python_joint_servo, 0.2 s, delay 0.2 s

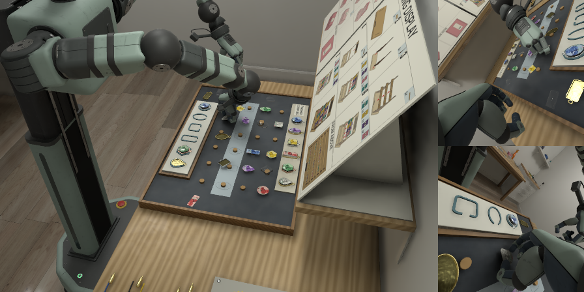R joints 101 -12 37 63 -1 -53 -109, 444 110 26, 1 0 -100, -68 74 0, 10, tips 14 23 91, 15 54 92, 5 37 55, -8 35 49. L joints 154 83 15 130 42 14 -76, 409 304 83, 0 1 -100, -92 38 0, 7, tips 15 -25 91, 15 -54 92, 5 -36 63, -8 -34 55. Torso joints 763. Base. Camera 705 -895 805, -21 73 -65, 97 26 -3
right.servo_j([1.758, -0.206, 0.648, 1.100, -0.009, -0.926, -1.901])
right.gripper.move(0.010)
right.move_thumb(0.014, 0.023, 0.091)
right.move_index(0.015, 0.054, 0.092)
right.move_middle(0.005, 0.037, 0.055)
right.move_ring(-0.008, 0.035, 0.049)
left.servo_j([2.681, 1.455, 0.261, 2.271, 0.727, 0.252, -1.326])
left.gripper.move(0.007)
left.move_thumb(0.015, -0.025, 0.091)
left.move_index(0.015, -0.054, 0.092)
left.move_middle(0.005, -0.036, 0.063)
left.move_ring(-0.008, -0.034, 0.055)
torso.move(0.763)
base.move(0.000, 0.000, 0.000)

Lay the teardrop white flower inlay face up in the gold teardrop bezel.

right.servo_j([1.844, -0.136, 0.691, 1.238, 0.007, -0.843, -1.825])
right.gripper.move(0.007)
right.move_thumb(0.014, 0.025, 0.089)
right.move_index(0.016, 0.050, 0.090)
right.move_middle(0.005, 0.037, 0.056)
left.servo_j([2.680, 1.453, 0.261, 2.272, 0.727, 0.253, -1.324])
left.gripper.move(0.008)
left.move_thumb(0.014, -0.025, 0.091)
left.move_index(0.014, -0.054, 0.092)
